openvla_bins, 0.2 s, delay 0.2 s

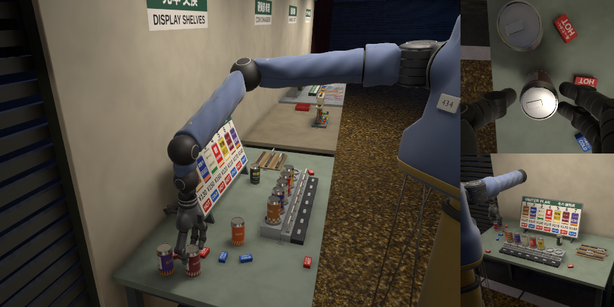R -130 322 1065, 1 92 38, 36 -36 86, 57, tips 0 -40 176, 15 40 178, -15 40 178. Base. Camera 797, -1 -92 -38

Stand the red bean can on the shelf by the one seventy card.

128 128 128 128 128 128 73 128 134 128 128 123 128 128 123 128 128 128 128
